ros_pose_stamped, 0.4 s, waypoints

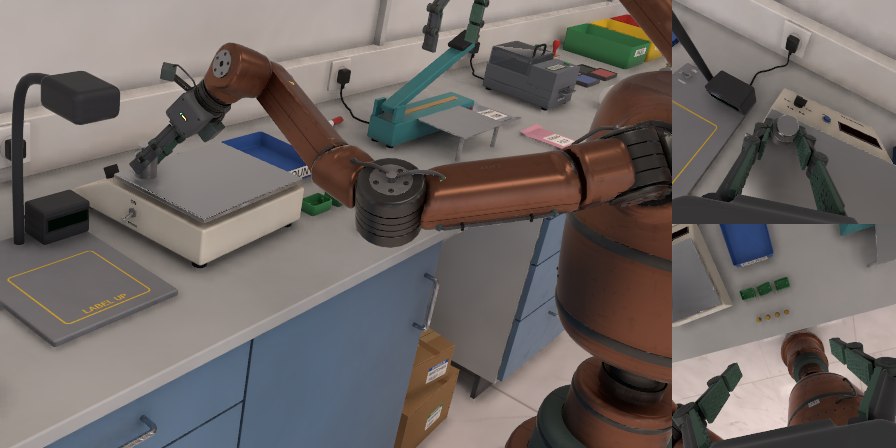R 502 96 386, 0 0 -100, 0 -100 0, 138. L 805 552 141, 59 16 -79, 26 -97 0, 40. Camera -293 1509 781, 51 -73 -45, -76 -63 15
right_pose: {position: {x: 0.5016, y: 0.0964, z: 0.3863}, orientation: {x: 1.000, y: 0.000, z: -0.001, w: 0.000}}
right_gripper: {position: 0.1380}
left_pose: {position: {x: 0.8045, y: 0.5519, z: 0.1413}, orientation: {x: -0.938, y: -0.122, z: -0.322, w: 0.043}}
left_gripper: {position: 0.0400}

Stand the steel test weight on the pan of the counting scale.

right_pose: {position: {x: 0.5013, y: 0.0959, z: 0.3864}, orientation: {x: 1.000, y: 0.000, z: -0.001, w: 0.000}}
left_pose: {position: {x: 0.8042, y: 0.5510, z: 0.1408}, orientation: {x: -0.938, y: -0.123, z: -0.322, w: 0.043}}
left_gripper: {position: 0.0702}
